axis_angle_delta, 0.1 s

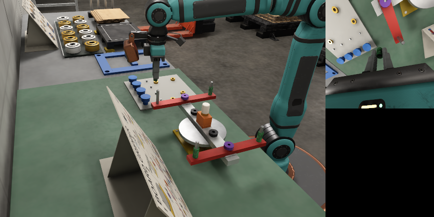R 591 -158 175, 0 -1 -100, 27 96 -1, 16. Base. Camera 942 716 632, -34 -77 -54, -92 38 4

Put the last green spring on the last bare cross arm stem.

position: 1.3 5.6 1.5; rotation: 0.84 -0.13 0.53 0.8; gripper: 1.2
base: 0.0 0.0 0.0
